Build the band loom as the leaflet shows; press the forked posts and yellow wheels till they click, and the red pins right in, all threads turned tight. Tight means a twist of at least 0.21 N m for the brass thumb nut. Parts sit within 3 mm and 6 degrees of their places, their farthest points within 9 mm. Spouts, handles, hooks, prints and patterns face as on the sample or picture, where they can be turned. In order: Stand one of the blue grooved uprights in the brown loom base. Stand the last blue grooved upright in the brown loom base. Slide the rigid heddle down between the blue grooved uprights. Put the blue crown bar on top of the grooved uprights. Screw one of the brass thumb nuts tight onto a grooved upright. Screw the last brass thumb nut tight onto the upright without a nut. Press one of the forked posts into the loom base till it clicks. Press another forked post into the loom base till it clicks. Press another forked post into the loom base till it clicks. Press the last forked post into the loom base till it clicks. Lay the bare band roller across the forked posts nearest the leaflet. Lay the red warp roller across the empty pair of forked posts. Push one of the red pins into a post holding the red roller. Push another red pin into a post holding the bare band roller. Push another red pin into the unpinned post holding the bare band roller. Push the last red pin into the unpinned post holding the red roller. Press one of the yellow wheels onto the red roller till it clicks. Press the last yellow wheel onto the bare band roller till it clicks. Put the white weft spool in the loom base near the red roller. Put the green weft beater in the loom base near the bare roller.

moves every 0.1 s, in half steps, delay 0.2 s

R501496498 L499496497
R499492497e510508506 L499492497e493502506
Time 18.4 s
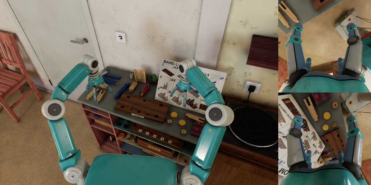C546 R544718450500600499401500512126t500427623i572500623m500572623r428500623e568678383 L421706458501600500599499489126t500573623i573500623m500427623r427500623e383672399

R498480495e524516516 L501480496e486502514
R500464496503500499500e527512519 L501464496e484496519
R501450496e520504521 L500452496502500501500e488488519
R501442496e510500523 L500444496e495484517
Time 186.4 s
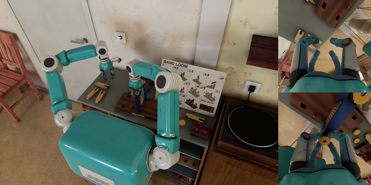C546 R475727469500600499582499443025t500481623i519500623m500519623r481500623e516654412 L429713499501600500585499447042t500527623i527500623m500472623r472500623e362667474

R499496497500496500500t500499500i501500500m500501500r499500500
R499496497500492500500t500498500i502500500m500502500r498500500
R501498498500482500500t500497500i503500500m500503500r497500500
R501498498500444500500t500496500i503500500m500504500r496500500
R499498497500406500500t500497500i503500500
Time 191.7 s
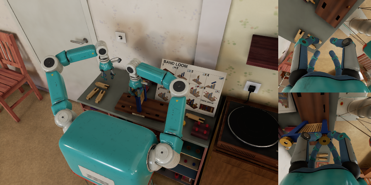C546 R475728469501600500403500477025t500481623i518500623m500519623r480500623e531678423 L429713499501600500585499447042t500527623i527500623m500472623r472500623e362667474

R499496497500614500500e493476491
R501496498499614502500
R499496497500616500500
R499496497500616500500e491474490
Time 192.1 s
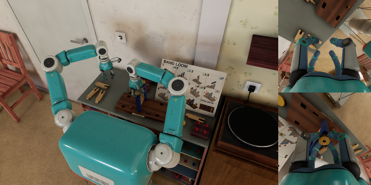C546 R475728469501600499420501559025t500481623i518500623m500519623r480500623e530673422 L429713499501600500585499447042t500527623i527500623m500472623r472500623e362667474

R499496497500616500500
R499496497500616500500
R499496497500614500500e486474488
R499496497502614501500
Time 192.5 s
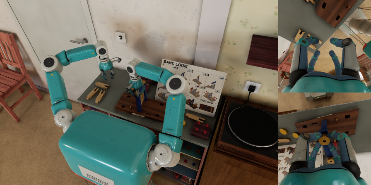C546 R475728469500600499494501600025t500481623i518500623m500519623r480500623e528668420 L429713499501600500585499447042t500527623i527500623m500472623r472500623e361667474

R499496497502616501500
R499498497500616500500i491500496e481474488
R499498497500616500500
R497496497500614500500
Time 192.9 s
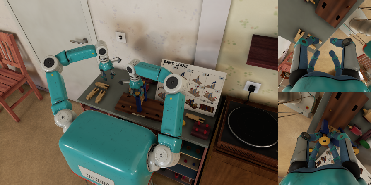C546 R475728469500600500572500570025t500481623i518500623m500519623r480500623e525663417 L429713499501600500585499447042t500527623i527500623m500472623r472500623e362667474

R499498497500614500500e474474485
R499498497500616500500
R497496497500608500500
R499496497500568500500
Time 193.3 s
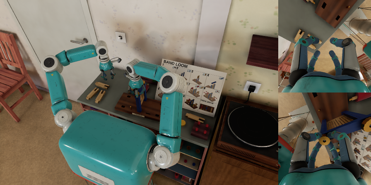C546 R475728469500600499600500491025t500481623i519500623m500519623r480500623e520657414 L429713499500600500585499447042t500527623i527500623m500472623r472500623e362667474

hold
hold
hold
hold
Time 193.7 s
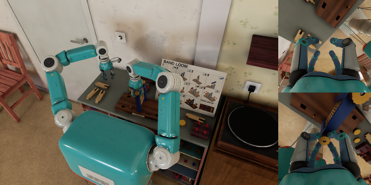C546 R475728469500600499582499442025t500481623i519500623m500519623r480500623e517654413 L429713499501600500585499447042t500527623i527500623m500472623r472500623e362667474

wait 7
Rt500504499i494500498m500494498r506500498
R499498497500498500500t500501499i498500499m500498499r502500499
R499498497500494500500t500499500i501500500m500501500r499500500
R499498497500482500500t500498500i502500500m500502500r498500500
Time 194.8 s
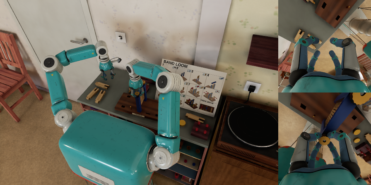C546 R475728469500600499582499443025t500481623i519500623m500519623r480500623e517655413 L429713499501600500585499447042t500527623i527500623m500472623r472500623e362667474

R499498497500444500500t500497500i503500500m500503500r497500500e509508506
R500496500500408500500t500497500i503500500m500503500r496500500
R500496500500392500500m500503500r498500500
R500498500500388500500i503500500m500503500r498500500e523524513
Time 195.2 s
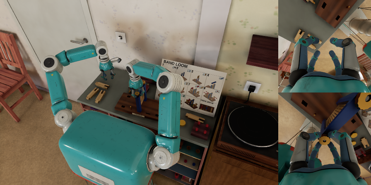C546 R475728469500600499588500453029t500479623i521500623m500521623r479500623e518655413 L429713499501600500585499447042t500527623i527500623m500472623r472500623e362667474

R501498498500386500500t500499500
R499496497500386500500t500499500
R498496499500388500500t500499500e517524511
R500496500500388500500r499500500
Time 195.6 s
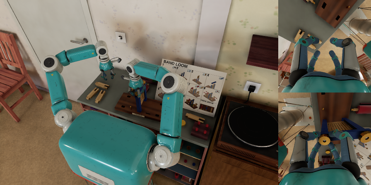C546 R475728469500600499591500542035t500476623i524500623m500524623r476500623e523661416 L429713499501600500585499447042t500527623i527500623m500472623r472500623e361667474

R499498497500386500500
R499498497500386500500e512522509
R499498497500388500500
R498496499500388500500
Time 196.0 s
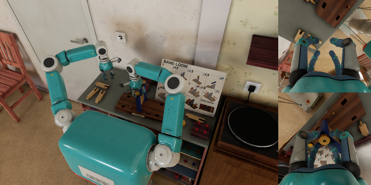C546 R475727469500600499529501596036t500475623i525500623m500525623r475500623e527667419 L429713499501600500585499447042t500527623i527500623m500472623r472500623e361667474

R500496500500386500500e510522508
R501498498500386500500
R499498497500388500500
R499498497500396500500e503518508
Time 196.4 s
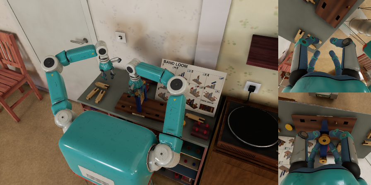C546 R475727469500600499447501585036t500475623i525500623m500525623r475500623e529671421 L429713499501600500585499447042t500527623i527500623m500472623r472500623e361667474

R498496499500434500500
R499496497501476498500
hold
hold
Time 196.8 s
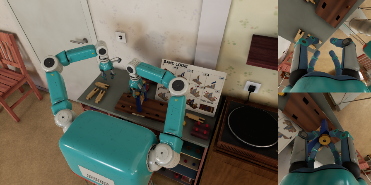C546 R475727469500600499405500530036t500475623i525500623m500525623r475500623e530675422 L429713499501600500585499447042t500527623i527500623m500472623r472500623e362667474

Rt500504500i495500500m500496500r504500500
R498498499500502500500m500495500r510500500
R498498499500508500500t500504500i494500500m500495500r504500500
R499498497500518500500t500504500i494500500m500495500r505500500
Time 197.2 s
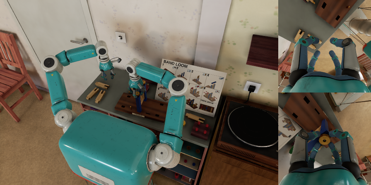C546 R475727469501600499404501529033t500477623i523500623m500524623r476500623e530675422 L429713499501600500585499447042t500527623i527500623m500472623r472500623e362667474

R499496497502552501500t500505500i499500500m500495500r501500500
R499496497502588501500t500502499i495500498m500496498r505500498e497482492
R499498497500604500500t500505497i490500495m500491495r511500495
R499498497499606502500t500508496i485500493m500486493r516500493
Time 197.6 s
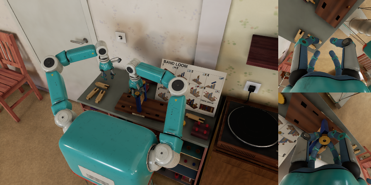C546 R475727469501600500416501555027t500480624i520500624m500520624r480500624e530674422 L429713499501600500585499447042t500527623i527500623m500472623r472500623e362667474

R498496499500606500500t500508496m500487494r515500493e493478491
R499496497500606500500t500505498i491500496m500492497r510500496
R499496497500606500500e489474489
R501496498500608500500
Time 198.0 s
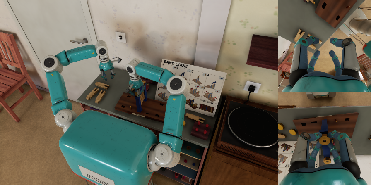C546 R475728469501600499480501598025t500481623i519500623m500519623r481500623e529670421 L429713499501600500585499447042t500527623i527500623m500472623r472500623e362667474

R499496497502608501500
R499496497502600501500e487478490
R499498497500562500500
R498496499500522500500t500506497i490500495m499490495r511500495
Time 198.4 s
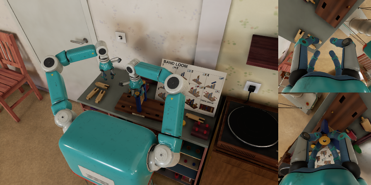C546 R475728469500600500556500583025t500481623i519500623m500519623r481500623e526665418 L429713499501600500585499447042t500527623i527500623m500472623r472500623e362667474

Rt500507497i488500495m499489495r513500494
Ri487500494m499488494r514500493
R499496497t500509496i485500493m499485493r516500492
R499496497500504500500t500513493i479500489m499480489r522500488
R499496497500510500500t500514493m499479489
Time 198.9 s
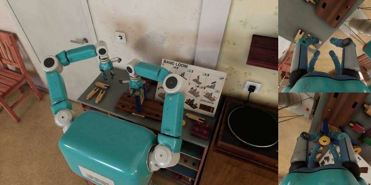C546 R475728469500600499570500571025t500481622i519500623m500519623r481500623e525663418 L429713499501600500585499447042t500527623i527500623m500472623r472500623e362667474

R499496497500524500500i479500488m499479488
R499496497500538500500m499479488r522500487
R499496497500546500500m499479488
R499496497500546500500m499479489e490486494
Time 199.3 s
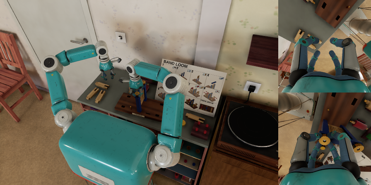C546 R475728469500600499579500562024t500481622i518500623m500518622r482500623e525663417 L429713499501600500585499447042t500527623i527500623m500472623r472500623e362667474

R499496497500528500500
hold
hold
R499496497500506500500
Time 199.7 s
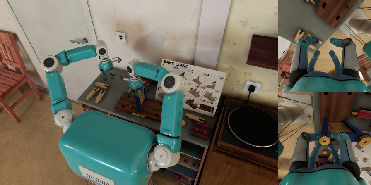C546 R475728469500600499591500541024t500481622i518500622m500518622r482500622e523661416 L429713499501600500585499447042t500527623i527500623m500472623r472500623e361667474

R499496497500512500500m499479489r522500488
R499496497500526500500m499479489
R499496497500540500500m499479489
R498496499500546500500i479500489m499479489
